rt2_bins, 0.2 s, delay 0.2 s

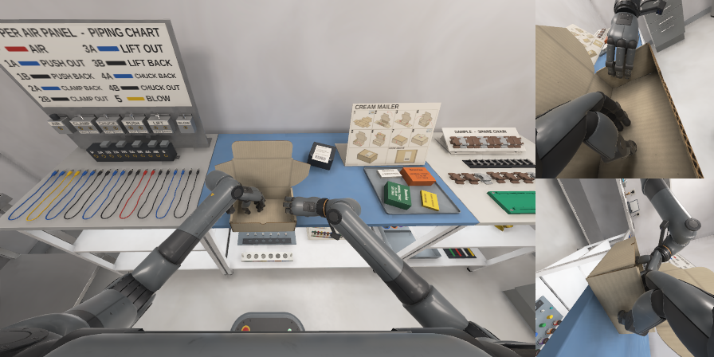R 510 -103 897, 58 18 -79, -2 98 21, 5, tips 16 41 121, 25 61 124, 6 63 125, -14 66 121. L 514 58 880, -4 2 -100, -42 91 4, 27, tips 17 -25 124, 25 -68 124, 6 -69 125, -15 -69 121. Base. Head 0 49. Camera 121 0 1515, 66 0 -75, 0 -100 0

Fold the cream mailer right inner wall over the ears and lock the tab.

0 128 128 121 122 128 129 255 127 126 129 128 128 128 128 129 128 128 130 129 128 128 128 128 128 128 162 128 128 128 128 128 128 128 128 128 128 128 128 128 128 128 128 128
